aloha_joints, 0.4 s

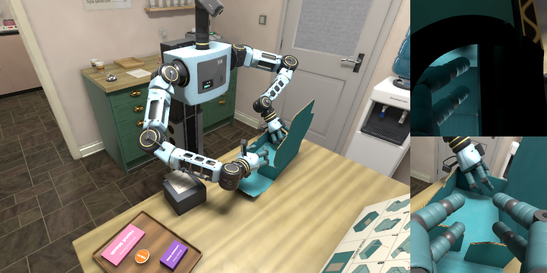R joints 33 44 -40 81 134 -76 -17, 468 -113 122, -12 98 -16, 95 16 26, 28, tips 18 -22 131, 19 22 131, -19 24 131, -19 -24 131. L joints 78 45 -113 126 17 -77 14, 474 138 38, 70 4 -71, -6 100 0, 24, tips 19 23 130, 19 -17 130, -19 -19 131, -19 22 131. Torso joints 732. Base. Camera 812 -763 663, -58 60 -55, 72 70 -1
[1.367, 0.782, -1.966, 2.194, 0.303, -1.341, 0.246, 0.21, 0.019, 0.023, 0.130, 0.019, -0.017, 0.130, -0.019, -0.019, 0.131, -0.019, 0.022, 0.131, 0.571, 0.768, -0.705, 1.409, 2.344, -1.329, -0.295, 0.25, 0.018, -0.022, 0.131, 0.019, 0.022, 0.131, -0.019, 0.024, 0.131, -0.019, -0.024, 0.131, 0.732, 0.000, 0.000, 0.000]

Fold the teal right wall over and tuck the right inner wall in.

[1.565, 0.814, -1.780, 2.188, 0.970, -1.365, -0.037, 0.39, 0.018, 0.029, 0.131, 0.019, -0.030, 0.131, -0.019, -0.030, 0.131, -0.019, 0.030, 0.131, 0.609, 0.893, -0.663, 1.399, 2.231, -1.419, -0.680, 0.12, 0.018, -0.014, 0.131, 0.019, 0.015, 0.131, -0.019, 0.018, 0.131, -0.019, -0.018, 0.131, 0.731, 0.000, 0.000, 0.000]
